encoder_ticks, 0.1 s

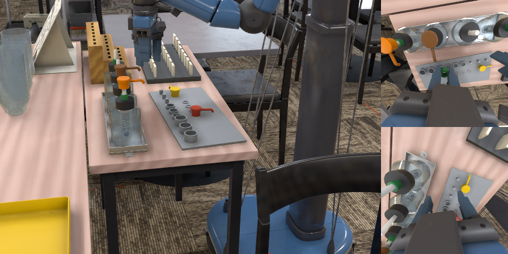R joints -16 6 97 0 -103 74, 457 -105 146, 0 0 -100, -84 -54 0, 63. L joints -18 14 100 0 -113 0, 488 82 221, 1 0 -100, -31 -95 0, 19. Torso joints 828. Base. Camera 664 1560 697, -19 -88 -43, -98 20 1
1863,2117,3150,2050,877,2887,63,1840,2205,3188,2045,757,2049,19,828,0,0,2048

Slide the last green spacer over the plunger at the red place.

1856,2037,3176,2049,930,2813,63,1806,2288,3068,2047,789,2084,16,828,0,0,2048
